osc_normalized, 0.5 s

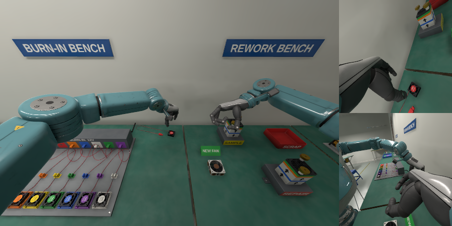R 488 -203 210, -68 33 -65, 43 90 1, 17, tips 17 24 107, 17 67 108, 6 44 75. L 651 -10 104, 8 2 -100, -79 61 -5, 33, tips 15 -14 125, 15 -80 125, 6 -43 75. Base. Head 0 37. Camera 175 0 518, 80 0 -60, 0 -100 0

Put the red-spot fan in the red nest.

[0.012, -0.024, 0.014, 0.039, 0.081, 0.009, 0.70, 0.000, 0.007, 0.001, 0.000, 0.001, -0.007, 0.000, -0.006, -0.001, 0.051, 0.005, -0.295, -0.069, 0.055, 0.423, 0.30, 0.000, 0.000, 0.000, 0.000, 0.000, 0.000, 0.000, 0.000, 0.000, 0.000, 0.000, 0.000, 0.000, 0.000]
